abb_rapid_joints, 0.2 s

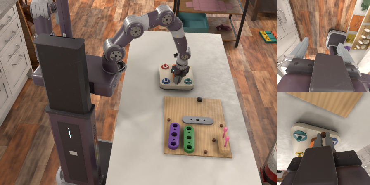R joints 64 40 22 96 20 26 58, 260 -519 84, 11 11 -99, -64 76 1, 15. L joints 24 16 20 88 0 56 -24, 436 353 288, 0 0 -100, 0 -100 0, 94. Torso joints 733. Base. Camera -1220 -594 1219, 75 16 -64, 22 -98 1
T_ROB_R: MoveAbsJ [63.9,40.2,21.6,95.8,19.8,26.4,58.0], vmax, fine, tool0;
T_ROB_R: g_MoveTo 14.9;
T_ROB_L: MoveAbsJ [23.8,16.3,20.0,88.1,-0.1,55.5,-23.8], vmax, fine, tool0;
T_ROB_L: g_MoveTo 94.0;
Set_torso [733.3];
Set_base [0.0,0.0,0.0];

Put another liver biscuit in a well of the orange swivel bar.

T_ROB_R: MoveAbsJ [57.7,42.2,19.4,92.3,20.4,28.9,63.6], vmax, fine, tool0;
T_ROB_R: g_MoveTo 12.8;
T_ROB_L: MoveAbsJ [23.8,16.4,20.0,88.1,0.0,55.6,-23.8], vmax, fine, tool0;
Set_base [0.0,0.2,0.0];
